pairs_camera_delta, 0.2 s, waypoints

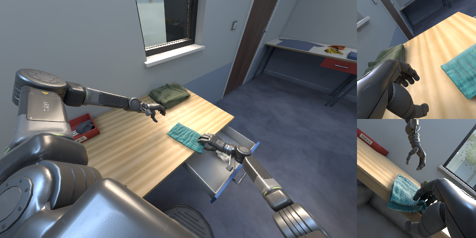R 149 159 738, -55 24 80, -61 -77 -19, 46, tips 15 17 124, 21 77 125, 4 78 125, -12 77 122, -27 79 109. L -122 -11 780, 21 64 74, -63 67 -40, 52, tips 15 -13 124, 21 -80 125, 4 -80 125, -13 -80 121, -27 -83 109. Base. Head 28 45. Camera 1441, 0 -69 -72

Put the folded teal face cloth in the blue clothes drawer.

R: position x=-3 y=-3 z=+2 rotation rx=+0.0 ry=+0.1 rz=+0.0 grip=-1 thumb thumb_x=+0 thumb_y=+0 thumb_z=+0 index index_x=+0 index_y=+0 index_z=+0 middle middle_x=+0 middle_y=-1 middle_z=+0 ring ring_x=+0 ring_y=+0 ring_z=+0 | L: position x=+0 y=+0 z=+0 grip=+1 thumb thumb_x=+0 thumb_y=+0 thumb_z=+0 index index_x=+0 index_y=+0 index_z=+0 middle middle_x=+0 middle_y=+0 middle_z=+0 ring ring_x=+0 ring_y=+0 ring_z=+0 little little_x=+0 little_y=+0 little_z=+0 | base forward=+0 left=+0 turn_left=+0.0
